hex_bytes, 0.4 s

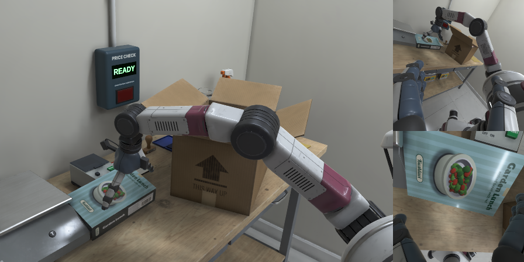R -166 584 900, -11 98 16, 39 -11 91, 126, tips 0 -102 125, 23 102 129, 0 101 130, -23 103 129. L 149 451 352, -11 11 99, 91 -40 15, 126, tips 0 76 145, 23 -74 147, 0 -74 147, -23 -74 147. Camera 708, 3 40 92, 100 -7 0

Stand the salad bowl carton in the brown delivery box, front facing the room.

8F986F84A7DF81F179000800800800800800800800800800800800800800801801800800800000800800800800800800800800800800800800
